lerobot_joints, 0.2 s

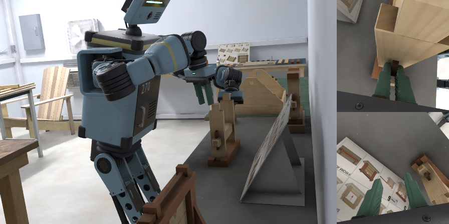R joints 100 62 -70 119 -86 98 3, 414 -279 297, 13 8 -99, -82 58 -6, 36. L joints 62 46 -56 112 86 -73 -38, 415 121 136, -2 -57 -82, -100 3 0, 9. Torso joints 492. Base. Camera 739 -1560 561, -33 92 -22, 94 32 -9
{"right_j1.pos": 100.4, "right_j2.pos": 61.6, "right_j3.pos": -69.6, "right_j4.pos": 119.4, "right_j5.pos": -86.4, "right_j6.pos": 98.2, "right_j7.pos": 2.8, "right_grip.pos": 33, "left_j1.pos": 61.7, "left_j2.pos": 45.8, "left_j3.pos": -55.9, "left_j4.pos": 111.9, "left_j5.pos": 85.7, "left_j6.pos": -73.0, "left_j7.pos": -37.9, "left_grip.pos": 8, "t1.pos": 492.3, "forward.pos": 0.0, "left.pos": 0.0, "turn_left.pos": 0.0}

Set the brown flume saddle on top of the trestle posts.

{"right_j1.pos": 100.3, "right_j2.pos": 61.6, "right_j3.pos": -69.7, "right_j4.pos": 119.4, "right_j5.pos": -86.4, "right_j6.pos": 98.2, "right_j7.pos": 2.7, "right_grip.pos": 33, "left_j1.pos": 61.7, "left_j2.pos": 45.8, "left_j3.pos": -55.9, "left_j4.pos": 111.9, "left_j5.pos": 85.7, "left_j6.pos": -73.0, "left_j7.pos": -38.0, "left_grip.pos": 0, "t1.pos": 492.5, "forward.pos": 0.0, "left.pos": -0.1, "turn_left.pos": 0.0}
